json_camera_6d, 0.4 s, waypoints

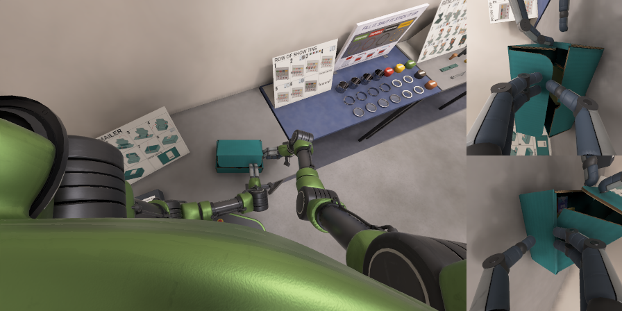R 177 5 1017, -76 25 60, -65 -28 -70, 27, tips 0 -23 145, 12 22 147, -12 22 147. L 96 61 945, -1 -71 70, 1 70 71, 6, tips 0 11 144, 12 -12 146, -12 -11 146. Base. Camera 1015, 0 -39 -92
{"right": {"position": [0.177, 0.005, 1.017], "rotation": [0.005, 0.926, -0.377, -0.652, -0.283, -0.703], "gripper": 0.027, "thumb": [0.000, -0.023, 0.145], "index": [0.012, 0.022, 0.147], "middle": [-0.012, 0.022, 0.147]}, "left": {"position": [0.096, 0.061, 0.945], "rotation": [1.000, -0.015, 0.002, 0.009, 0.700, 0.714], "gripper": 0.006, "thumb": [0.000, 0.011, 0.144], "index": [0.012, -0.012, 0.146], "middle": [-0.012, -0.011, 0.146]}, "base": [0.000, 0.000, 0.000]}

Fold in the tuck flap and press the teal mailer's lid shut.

{"right": {"position": [0.177, 0.015, 1.023], "rotation": [0.020, 0.922, -0.386, -0.669, -0.274, -0.691], "gripper": 0.012, "thumb": [0.000, -0.023, 0.145], "index": [0.012, 0.004, 0.141], "middle": [-0.012, 0.005, 0.142]}, "left": {"position": [0.096, 0.059, 0.943], "rotation": [1.000, -0.014, 0.002, 0.008, 0.694, 0.720], "gripper": 0.012, "thumb": [0.000, 0.018, 0.146], "index": [0.012, -0.016, 0.147], "middle": [-0.012, -0.015, 0.146]}, "base": [0.000, 0.000, 0.000]}
